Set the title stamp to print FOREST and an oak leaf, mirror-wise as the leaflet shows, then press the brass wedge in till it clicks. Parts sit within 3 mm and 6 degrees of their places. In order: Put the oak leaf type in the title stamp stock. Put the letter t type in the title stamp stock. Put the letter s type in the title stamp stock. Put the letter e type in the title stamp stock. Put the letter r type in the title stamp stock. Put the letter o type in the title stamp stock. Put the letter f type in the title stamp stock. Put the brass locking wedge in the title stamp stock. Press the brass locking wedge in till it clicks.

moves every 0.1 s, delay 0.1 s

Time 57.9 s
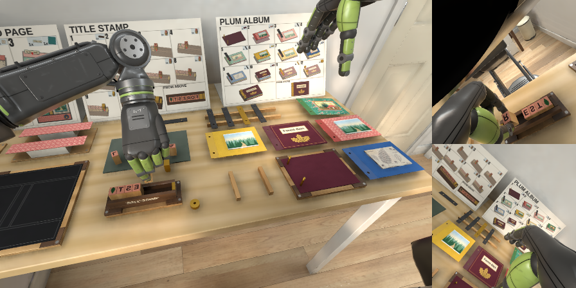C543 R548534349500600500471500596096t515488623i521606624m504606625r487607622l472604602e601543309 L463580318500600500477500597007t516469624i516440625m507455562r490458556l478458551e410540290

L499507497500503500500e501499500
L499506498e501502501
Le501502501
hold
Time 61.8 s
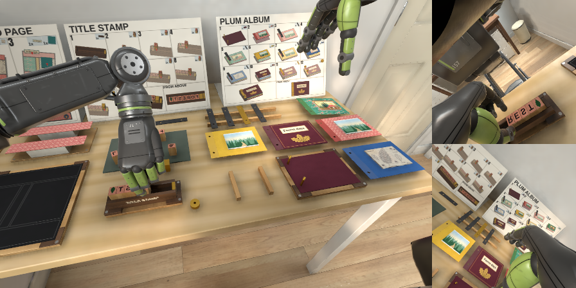C543 R548533349500600500471500596096t515488623i521606624m504606625r487607622l472604602e601543309 L461585316500600499480501598017t515475624i515431626m506457573r490460566l479460558e408541289

L497494509500483500500e495494496
L496497512501477500500l501500501
L495499515501471500500
L494500518500466500500
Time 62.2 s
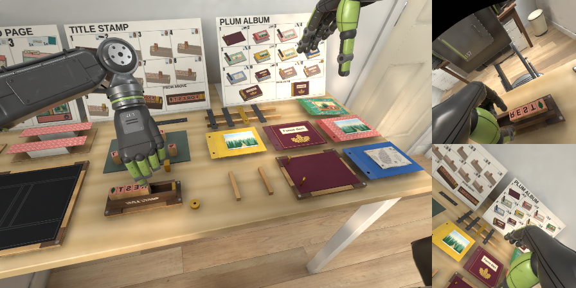C543 R548534349500600500471500596096t515488623i521606624m504606625r487607622l472604602e601543309 L460583319500600499457501590017t515475624i515431626m506456574r490460566l478461559e406539287

L494500519500464500500e485499490
L494500519501464500500e484497489
L494499519501465500500e484497488
L494501518501465500500e484498488
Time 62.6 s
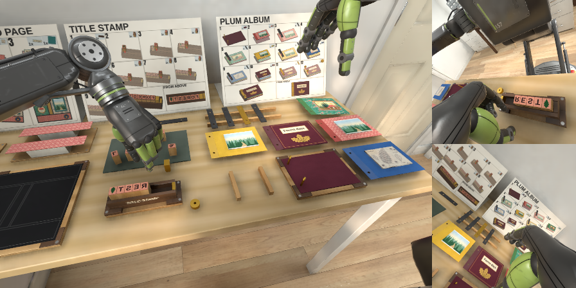C543 R548534349500600500471500596096t515488623i521606624m504606625r487607622l472604602e601543309 L458583328500600499418501557017t515475624i515431626m506456574r490460566l479461559e400539283

L494501518501465500500e485497488
L495500518501465500500e486495487
L495500518501464500500e487493487
L494501518501464500500e489492488
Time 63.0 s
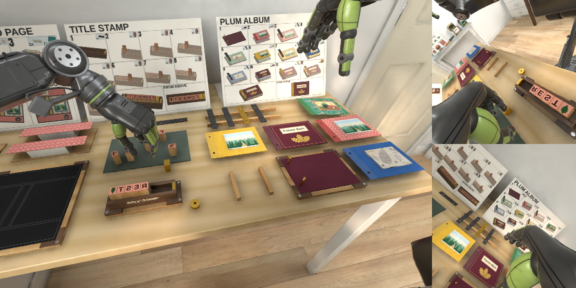C543 R548534349500600500471500596096t515488623i521606624m504606625r487607622l472604602e602543309 L456583336500600499400500509017t515475624i515431626m506456574r490460566l479461559e394538278

L494502518501465500500e492489489
L495502518500465500500e497484491
L495501518500464500500
L495502518501464500500
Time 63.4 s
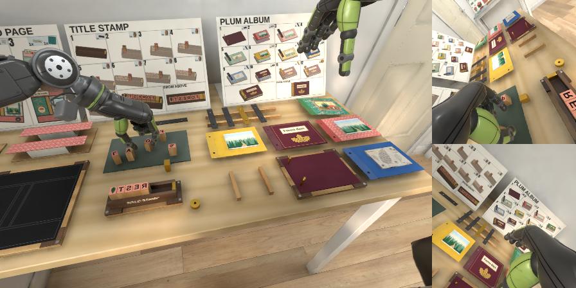C543 R548534349500600500471500596096t515488623i521606624m504606625r487607622l472604602e602543309 L454584345500600499410500457017t515475624i515431626m506456574r490460566l479461559e390533274

L496502518501465500500
L496502517500466501500e519468501
L496502514500471501500e522470503
L497502511501477500500e518481504
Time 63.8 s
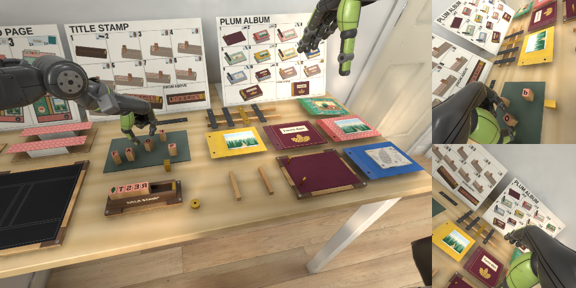C543 R548534349500600500471500596096t515488623i521606624m504606625r487607622l472604602e602543309 L452586353500600499443500418017t515475624i515431626m506456574r490460566l479461559e395522273

L497503507501484500500e511492504
L497502504500489500500e507497504
L499501501e504499503
Le502500501
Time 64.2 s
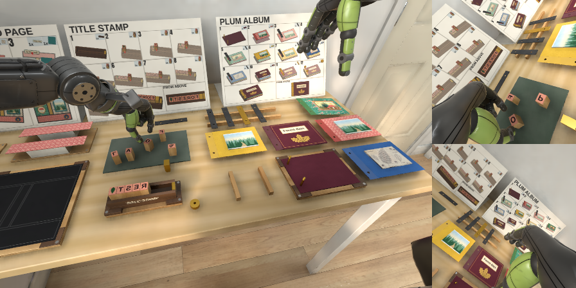C543 R548534349500600500471500596096t515488623i521606624m504606625r487607622l472604602e601543309 L451587357500600500466500406017t515475624i515431626m506456574r490460566l479461559e400517274

hold
L499499499
hold
L499502499
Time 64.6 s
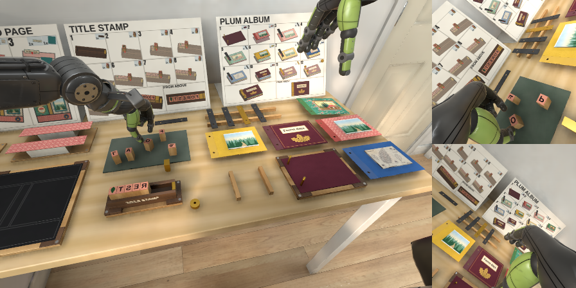C543 R548533349500600500471500596096t515488623i521606624m504606625r487607622l472604602e601543309 L451587357500600500467500405017t515475624i515431626m506456574r490460566l479461559e400517274

L500504499501500501500
L500505499
L500505499500501500500
L500505499
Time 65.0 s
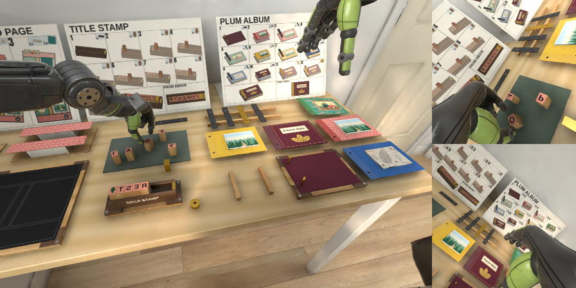C543 R548533349500600500471500596096t515488623i521606624m504606625r487607622l472604602e601543309 L451589357499600500467500405017t515475624i515431626m506456574r490460566l479461559e401517275

L499505499e497506502
L499505499e497507502
L499505499e497507502
L499505499e497507502
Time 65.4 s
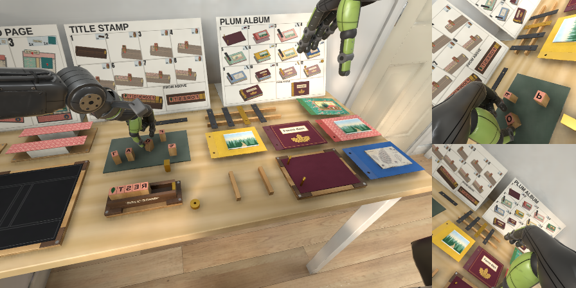C543 R548534349500600500471500596096t515488623i521606624m504606625r487607622l472604602e602543309 L451592357500600500467500406017t515475624i515431626m506456574r490460566l479461559e400519276

L500504499e498505502
L500504498e500503501
Le500502501
hold
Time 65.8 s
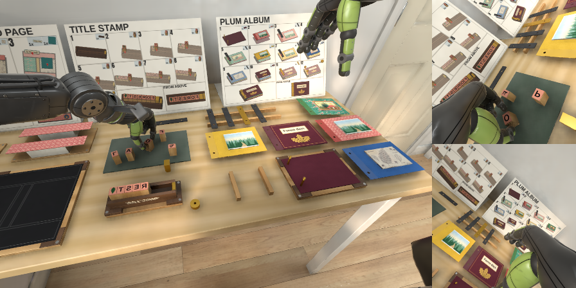C543 R548534349500600500471500596096t515488623i521606624m504606625r487607622l472604602e602543309 L451594357500600500467500406017t515475624i515431626m506456574r490460566l479461559e399521276

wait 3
L499499499
Lt500496500i500506500
hold
Lt500496500i500507499
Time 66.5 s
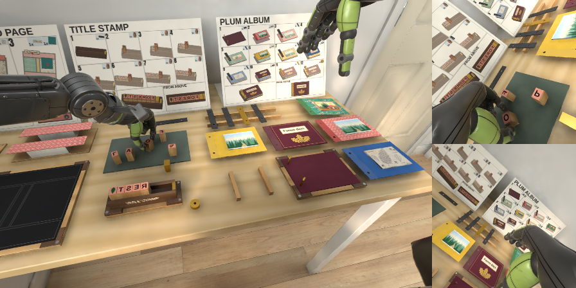C543 R548534349500600500471500596096t515488623i521606624m504606625r487607622l472604602e602543309 L451594357500600500467500406016t515475624i515432626m506456574r490460566l479461559e399522276

Lt499496500i500507499
Li500506500
Lt500499500i500501500
Lt501493498i501506498m500500498r500500499l500500499
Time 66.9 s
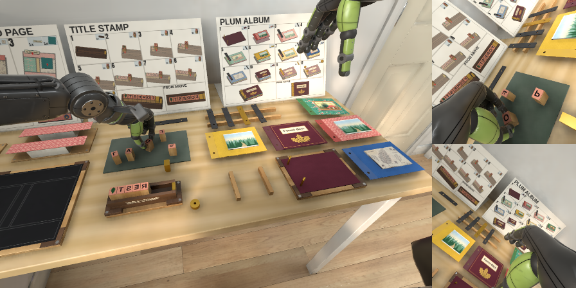C543 R548534349500600500471500596096t515488623i521606624m504606625r487607622l472604602e602543309 L451594357500600500467500406009t515471625i515439626m506456575r490460566l479461559e399522276

Lt502487496i502512495m500500497r500500497l500500497
Lt502483495i503515494
Lm500500497r500500497
L500497499t502483495i503516495m500500497r500500497l501500498
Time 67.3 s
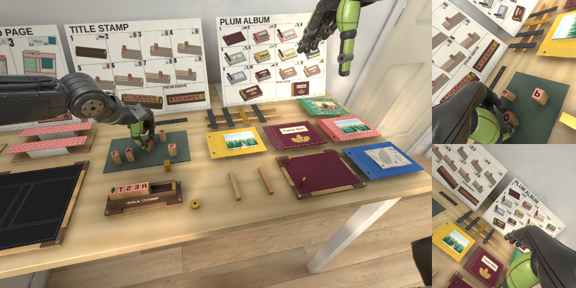C543 R548534349500600500471500596096t515488623i521606624m504606625r487607622l472604602e602543309 L451594357500600500467500406007t515470624i516440625m506456572r490460564l479460557e399522276

L500494499m500500497l501499498
L499489499m500500497r500500497l501499498
L499484499i501516494m500500497r500500497l500500498
L500481499500499500500
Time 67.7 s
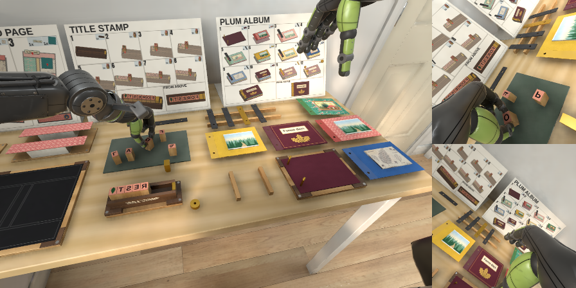C543 R548534349500600500471500596096t515488623i521606624m504606625r487607622l472604602e602543309 L451592357500600500467500406007t515469624i517440626m506456569r490460561l479460555e399521276

L500480499500497500500m500500497r500499497l500500498
L501481496500495500500
L502482490500492500500
L505485482500490500500m500499498r499499499l500499499
